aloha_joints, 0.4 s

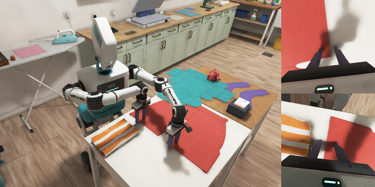R joints 109 -4 -95 90 -70 84 -96, 349 98 169, -1 0 -100, -14 99 0, 54. L joints 99 6 -95 33 99 -95 35, 631 131 169, 0 0 -100, 14 -99 0, 53. Torso joints 202. Base. Camera 1115 -512 1099, -64 50 -59, 60 80 3
[1.721, 0.097, -1.664, 0.577, 1.722, -1.656, 0.618, 0.42, 1.907, -0.064, -1.666, 1.576, -1.228, 1.459, -1.677, 0.42, 0.202, 0.000, 0.000, 0.000]

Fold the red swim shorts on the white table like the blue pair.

[1.719, 0.088, -1.667, 0.569, 1.716, -1.652, 0.618, 0.42, 1.904, -0.062, -1.669, 1.584, -1.233, 1.451, -1.670, 0.43, 0.202, 0.000, 0.000, 0.000]
